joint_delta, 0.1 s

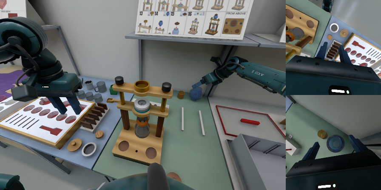R joints 90 37 -96 50 -69 52 -30, 704 -285 913, 48 34 -81, 59 -81 1, 96. L joints 119 69 -96 129 -69 100 -114, 323 263 1024, 0 1 -100, -8 100 1, 38. Torso joints 337. Base. Head 6 39. Camera 114 9 1276, 77 8 -63, 10 -99 0

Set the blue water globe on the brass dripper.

R490498500498499491497500
